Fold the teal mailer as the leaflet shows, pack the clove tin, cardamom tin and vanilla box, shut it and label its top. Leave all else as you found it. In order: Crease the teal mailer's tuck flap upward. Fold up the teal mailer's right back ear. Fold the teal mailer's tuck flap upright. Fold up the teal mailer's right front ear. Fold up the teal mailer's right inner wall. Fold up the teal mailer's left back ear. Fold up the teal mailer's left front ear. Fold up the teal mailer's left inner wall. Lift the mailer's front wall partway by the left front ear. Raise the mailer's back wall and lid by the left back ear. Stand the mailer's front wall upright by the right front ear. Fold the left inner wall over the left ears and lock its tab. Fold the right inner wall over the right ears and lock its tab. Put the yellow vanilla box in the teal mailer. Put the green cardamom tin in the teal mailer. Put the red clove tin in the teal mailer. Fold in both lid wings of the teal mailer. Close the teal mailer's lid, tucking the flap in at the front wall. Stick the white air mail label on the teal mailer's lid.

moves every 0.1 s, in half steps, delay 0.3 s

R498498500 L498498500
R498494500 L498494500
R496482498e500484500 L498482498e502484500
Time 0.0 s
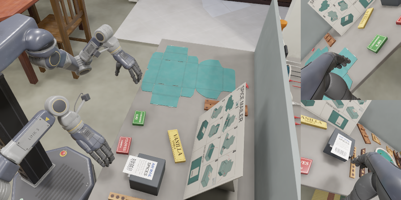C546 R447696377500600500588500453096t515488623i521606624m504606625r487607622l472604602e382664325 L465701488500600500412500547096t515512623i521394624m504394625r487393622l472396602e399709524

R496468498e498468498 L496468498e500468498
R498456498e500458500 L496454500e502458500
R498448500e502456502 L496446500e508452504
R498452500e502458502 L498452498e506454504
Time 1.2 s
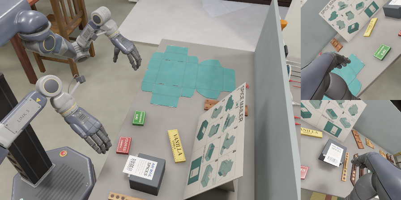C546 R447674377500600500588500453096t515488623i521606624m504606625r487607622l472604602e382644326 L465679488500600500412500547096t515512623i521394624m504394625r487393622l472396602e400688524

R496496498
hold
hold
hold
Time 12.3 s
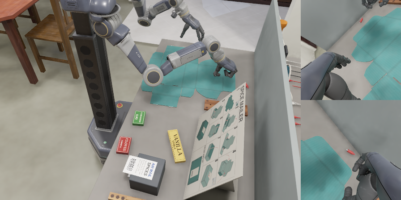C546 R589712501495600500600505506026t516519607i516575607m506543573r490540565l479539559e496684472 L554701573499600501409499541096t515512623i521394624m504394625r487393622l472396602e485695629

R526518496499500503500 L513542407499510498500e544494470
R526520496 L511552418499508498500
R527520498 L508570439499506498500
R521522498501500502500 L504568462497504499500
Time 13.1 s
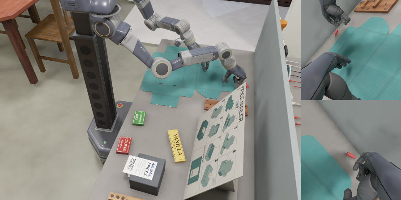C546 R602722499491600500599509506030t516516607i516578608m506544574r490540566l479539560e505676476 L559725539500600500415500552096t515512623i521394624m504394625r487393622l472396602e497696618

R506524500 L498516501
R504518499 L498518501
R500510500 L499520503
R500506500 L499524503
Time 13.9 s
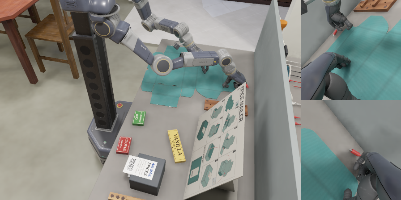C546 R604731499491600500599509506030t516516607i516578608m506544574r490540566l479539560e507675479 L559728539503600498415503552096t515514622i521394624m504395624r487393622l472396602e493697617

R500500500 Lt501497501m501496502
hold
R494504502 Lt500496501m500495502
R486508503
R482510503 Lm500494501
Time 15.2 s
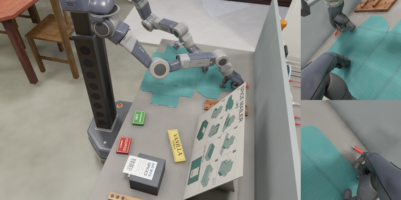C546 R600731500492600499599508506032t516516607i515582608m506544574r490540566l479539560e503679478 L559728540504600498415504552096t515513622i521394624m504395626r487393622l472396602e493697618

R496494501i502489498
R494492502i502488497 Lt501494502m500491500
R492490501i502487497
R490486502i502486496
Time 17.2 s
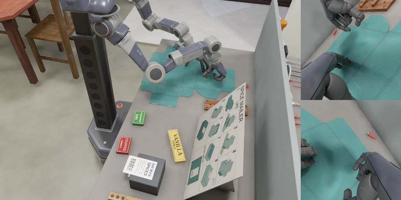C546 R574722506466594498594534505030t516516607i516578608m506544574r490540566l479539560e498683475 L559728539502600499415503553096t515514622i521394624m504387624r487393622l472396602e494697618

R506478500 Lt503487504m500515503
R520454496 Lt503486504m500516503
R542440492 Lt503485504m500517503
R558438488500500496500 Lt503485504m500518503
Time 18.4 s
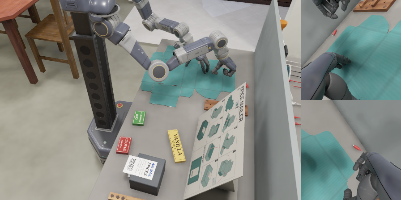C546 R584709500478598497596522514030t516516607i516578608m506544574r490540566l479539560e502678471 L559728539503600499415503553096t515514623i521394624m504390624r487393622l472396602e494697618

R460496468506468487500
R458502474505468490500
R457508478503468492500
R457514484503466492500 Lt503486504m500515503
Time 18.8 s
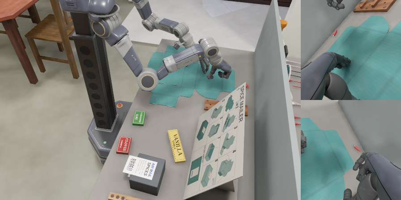C546 R576707492491600498592510537030t516516607i516578608m506544574r490540566l479539560e490685465 L559728539503600498415504553096t515513623i521394624m504395625r487393622l472396602e494697618

R454518488504466494500 Lm499513503
R454522492503466497500 Lm499511503
R454528497503466497500 Lm499510502
R452530499504464499500 Lm499509502
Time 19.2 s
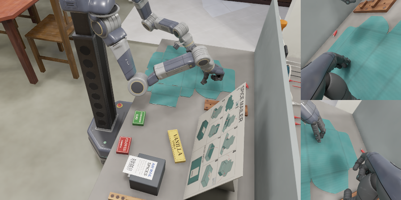C546 R567708487499600500581501559030t516516607i516578608m506544574r490540566l479539560e480690463 L559727539504600498415504553096t515513623i521394624m504399625r487393622l472396602e494697618

R451532502502464499500 Lm499508502
R451536502502466499500 Lm499506502
R451540502502466499500 Lm499505502
R456552502502468499500 Lm499504502
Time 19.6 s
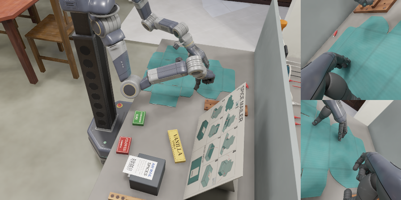C546 R556714486502600502562497578030t516516607i516578608m506544574r490540566l479539560e473694464 L559727539504600498415504553096t515512623i521394624m504399626r487393622l472396602e494697618

R465568505502474499500 Lm499504502
R480564504501484502500 Lm499503502
R493540503 Lm499502502
R501518502500498500500 Lt504487503m498501502
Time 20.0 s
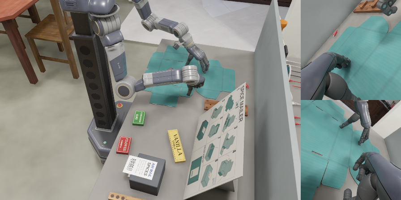C546 R545723487502600504540495591030t516516607i516578608m506544574r490540566l479539560e466697466 L559727539504600498415504553096t515512623i521394624m504398626r487393622l472396602e494697618

Lm498500502
Lt504488503m498500502
Lm499499502
hold
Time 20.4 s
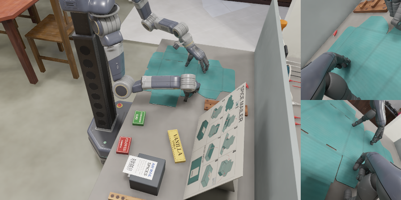C546 R542732487502600505533495594030t516516607i516578607m506544574r490540566l479539560e464699469 L559727539504600498415504553096t515511623i521394624m504398626r487393622l472396602e494697618

Lt505489503m499498501
R504498500t501500500 Lm498497501
R504476500e504494488
R504448499 Lt505490503m498496501
R504422499500502500500 Lm498495501
R511406502501506502500
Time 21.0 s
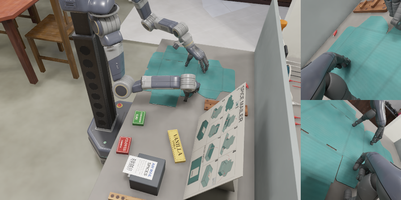C546 R542732487502600505533495594030t516516607i516578608m506544574r490540566l479539560e464699469 L558727539504600498415504553096t515511623i521394624m504397626r487393622l472396602e494697618

R530410505499514503500t499500500 Lm498494500
R546426508497524503500 Lt505491502m498493500
R557456510498532505500 Lt505492502
R566484511498536505500 Lm498492500
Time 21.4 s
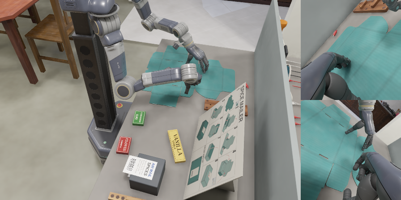C546 R543715488502600505535495593030t517516607i516578608m506544574r490540566l479539560e468696464 L558727539504600498415504553096t515511623i521394624m504397626r487393622l472396602e494697618

R569500512497536503500
R567504512497536503500 Lm498491500
R566506511497536503500 Lt506492502
R566508511497536503500 Lt506493502m498490499
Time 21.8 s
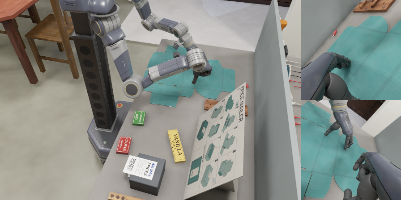C546 R555704490499600502555498583030t516516607i516578608m506544574r490540566l479539560e478691461 L558727539503600498415504553096t515511623i521394624m504396626r487393622l472396602e494697618

R567510512496536501500
R567512512496536501500e533482508 Lm498490499
R566512511497536503500
R566512509497536503500 Lm499496500
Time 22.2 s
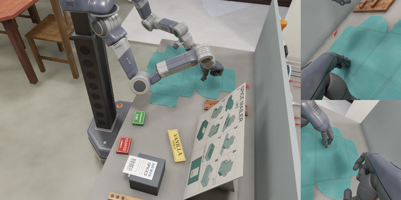C546 R569705492497600501576502565030t516516607i516578608m506544574r490540566l479539560e485687463 L558727539503600499415504553096t515511623i521394624m504395626r487393622l472396602e494697618

R565512511497536503500 Lm499499501
R565514511496538501500 Lm500501501
R565516511496538501500 Lt504492502m500502502
R562524510497534503500 Lt504493502m500504502
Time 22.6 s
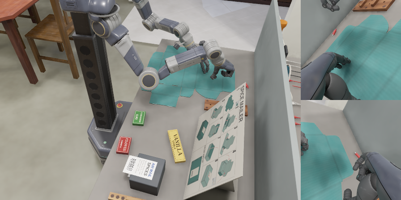C546 R583707495494600500591506542030t516516607i516578608m506544574r490540566l479539560e494682466 L559728539502600499415502553096t516512623i521394624m503387624r487393622l472396602e495697618

R555546509497530503500 Lt504493501m500505502
R543570507498524501500 Lt503494501m500506502
R522590502 Lm500507502
R504594499 Lt503494501m500508503
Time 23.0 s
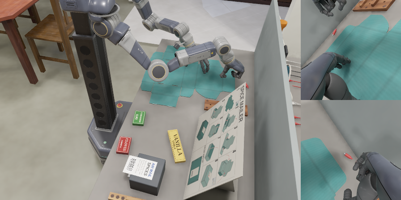C546 R598711498491600500598509516030t516516607i516578608m506544574r490540566l479539560e504675472 L559728539502600499415502553096t516513623i521394624m503387624r487393622l472396602e495697618

R495568498 Lt503495501m500509503
R496532500 Lt502495501m500510503
R497512499 Lm500512503
Lm501513503
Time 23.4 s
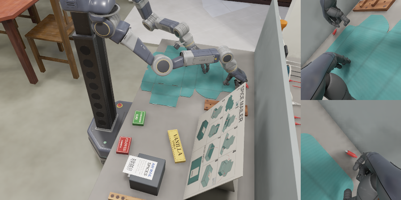C546 R603728499490600500599510505030t516516607i516578608m506544574r490540566l479539560e507675479 L559728540502600499415502553096t516513622i521394624m504388624r487393622l472396602e495697618

Lm501514503
Lt502494501m501515503
Lm501516503
Ri500501501 Lt501494501m501517503
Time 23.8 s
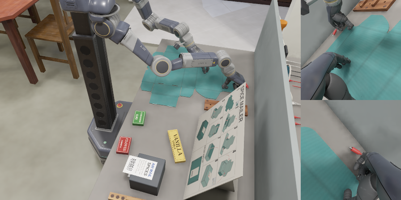C546 R603732499491600500599509505030t516516607i516577607m506544574r490540566l479539560e506676479 L559728539502600499415503553096t516514622i521394624m504388624r487393622l472396602e495697618

Lt501493501
Lm501519503
Lm501519503
Lt500493501m501520503
Lm501521503
Ri499502501 Lm501522503
Lm501523503
R494506500 Lm501524503
R484506502
R478506504 Lt499494502m501522503
R480506504
R484506502i500499501
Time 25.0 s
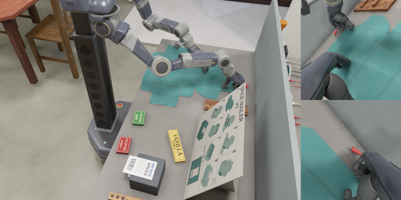C546 R603732499492600500600508505031t516516607i516579607m506544574r490540566l479539560e505676479 L559728539503600499415503553096t516513622i521394624m504393625r487393622l472396602e495697618

Lm501516502
R492506501 Lm501515502
R492504501i500496500 Lt499493501m501514502
Ri500495500 Lt499494501m501513503
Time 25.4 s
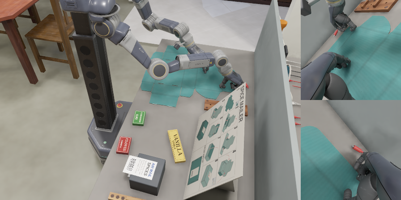C546 R600731500492600500600508505032t516516607i515582608m506544574r490540566l479539560e502679478 L560727539504600498415504552096t516514622i521394624m504398626r487393622l472396602e494697618

R494502500i501493500 Lm501512503
R494500500i501492499 Lt499494501
R494500500499500503500i501491499 Lm501511502
R494498500i501490498
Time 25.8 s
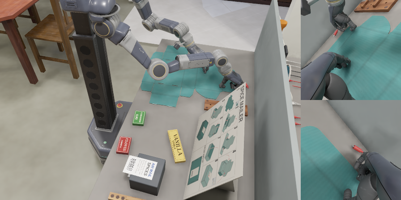C546 R599731500492600500600508505032t516516607i515583609m506544574r490540566l479539560e502680478 L559727539504600498415504552096t516513622i521394624m504397626r487393622l472396602e494697618

R494496500 Lm501510502
R494496500i502489497e502496493 Lm501509502
R494496502i502488496
R494496502 Lt499495501m501508502
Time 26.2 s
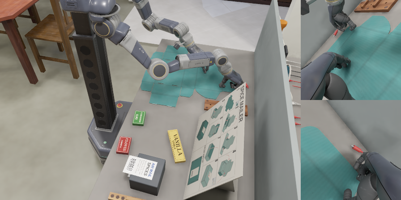C546 R599730500491600499600509505032t516516607i515582609m506544574r490540566l479539560e502679478 L559727539504600498415504552096t515513622i521394624m504397626r487393622l472396602e494697618

R494496502i502488496 Lm501507502
R493496503i502488496 Lm501506502
R491496504i502488496 Lm501505502
R489496504i502488496
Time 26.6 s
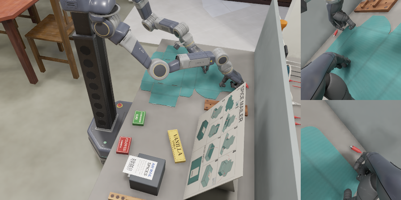C546 R599729499491600499600509504032t516516607i515581608m506544574r490540566l479539560e503679477 L559727539504600498415504552096t515512622i521394624m504397626r487393622l472396602e494697618

R489494504i502487496 Lm500504502
R487490505 Lm500503502
R485488506i502487495 Lm500502502
R481484507i502486495
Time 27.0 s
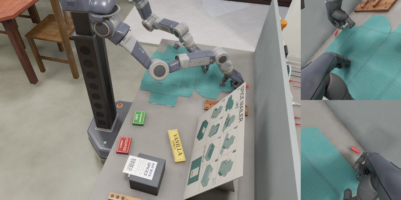C546 R599728499491600499600509504031t516516607i516580608m506544574r490540566l479539560e502679476 L559727539504600498415504552096t515512622i521394624m504397626r487393622l472396602e494697618

R483480505i500497499 Lt501495501m500501502
R482476503i498508503 Lm500501502
R474474506i498510504 Lm500501502
R466470507499500509500 Lm500500501
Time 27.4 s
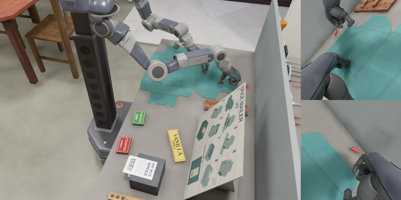C546 R596724500491600499599509505025t516516607i518567603m506544574r490540566l479539560e501680475 L559727539503600498415504552096t514511622i521394624m504396626r487393622l472396602e494697618

R457472510501500523500 Lt502496501
R451482513500500532500 Lm500499501
R448498514499500535500
R447516512499500526500 Lm500498501
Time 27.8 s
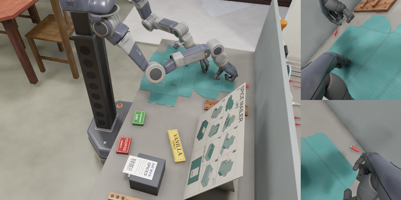C546 R589718502486599499599514505030t516516607i516577608m506544574r490540566l479539560e499682474 L559727539503600498415504553096t514511622i521394624m504396626r487393622l472396602e494697618

R452530510499500513500 Lt503496501
R460540507 Lm500497501
R474542504
R484536504
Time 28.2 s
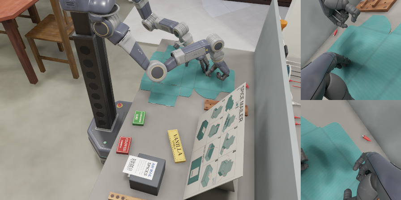C546 R575719505466594498594534504030t516516607i516577608m506544574r490540566l479539560e499682475 L559727539503600499415503553096t514511622i521394624m504396625r487393622l472396602e494697618

R493528503 Lm499496501
R500508500e500500494 Lt504497501
R507480497
R523454493 Lm499495501
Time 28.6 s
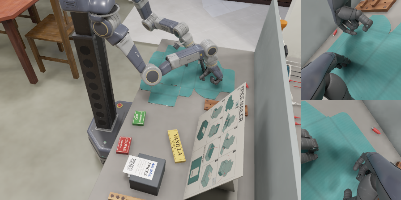C546 R571726506465594498594535504030t516516607i516577608m506544574r490540566l479539560e495686476 L559727539503600499415503553096t514511622i521394624m504396625r487393622l472396602e494697618

R542440492
R558440488500500496500 Lm499494501
R565444485501500485500
R548458481502496482500 Lt504497501m499493501
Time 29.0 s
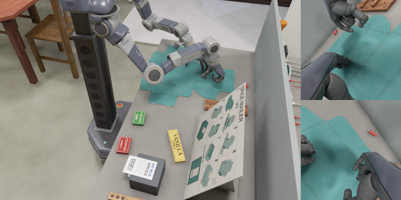C546 R574720505465594498594535504030t516516607i516577608m506544574r490540566l479539560e497684475 L559727539503600499415503553096t514511622i521394624m504396625r487393622l472396602e494697618

R511478479503488486500 Lt505497501m499493500
R483490472504482488500 Lm499492500
R470492467505474485500
R466490462505470485500
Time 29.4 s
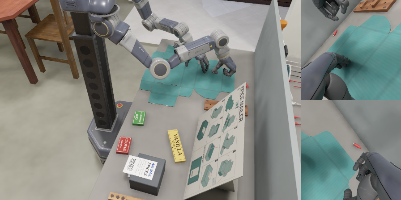C546 R585710502474597498596526507030t516516607i516577608m506544574r490540566l479539560e504676474 L559727539503600498415504553096t515511622i521394624m504396626r487393622l472396602e494697618

R464490463505470485500 Lm499491500
R461494466505470485500 Lm499491499
R460498468506468487500
R459504473505468490500 Lm499492499
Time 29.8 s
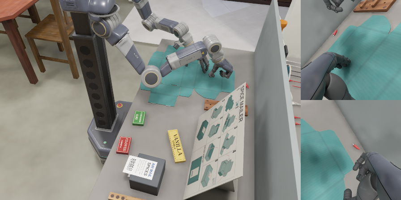C546 R579707494486599497595514527030t516516607i516577608m506544574r490540566l479539560e495682468 L559727539503600499415503553096t515510622i521394624m504395626r487393622l472396602e494697618

R457510478503466492500e457518484 Lm499494500
R456514485504466494500 Lm499495500
R454518488504466494500 Lm499497500
R454524492502466495500 Lm499498500
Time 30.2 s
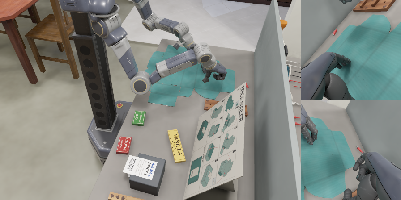C546 R570707488496600499587504549030t516516607i516577608m506544574r490540566l479539560e484689464 L559728540503600499415503553096t515510623i521394624m504392625r487393622l472396602e495697618

R454526497503466497500 Lt504497501
R453530501504466499500 Lm499499501
R451534502502464499500 Lm500500501
R451536502502464499500 Lm500501501
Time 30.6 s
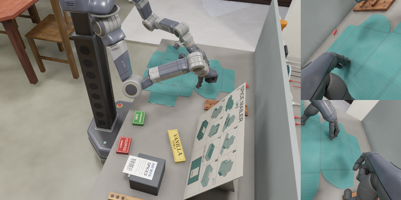C546 R560711486501600501571498570030t516516607i516577608m506544574r490540566l479539560e475693463 L559728539502600499415502553096t515511623i521394624m504390625r487393622l472396602e495697618

R451538502502466499500
R457550504502470499500 Lm500502502
R465568505500474500500 Lm500503502
R478566504500482500500
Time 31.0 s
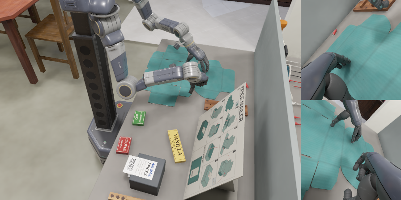C546 R549718486502600504550496587030t516516607i516577608m506544574r490540566l479539560e469696465 L559728539502600499415502553096t515511623i521394624m504390625r487393622l472396602e495697618

R491540504 Lm500504502
R499516503 Lm500505502
hold
Lm500506502
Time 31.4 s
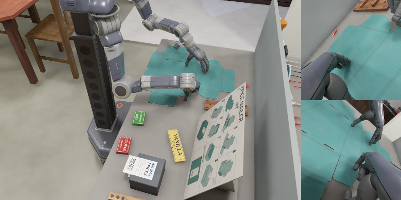C546 R542731487502600505534495594030t516516607i516577608m506544574r490540566l479539560e463699469 L559728539502600499415502553096t515511623i521394624m504390625r487393622l472396602e495697618

hold
Rt501500500 Lm500507502
Ri500501500
Lm500508502
hold
Lm500509502
hold
Lm500510503
Ri500500501
Lm500511503
hold
Lm500512503
hold
Ri499501501 Lm500513503
hold
Lm500514502
hold
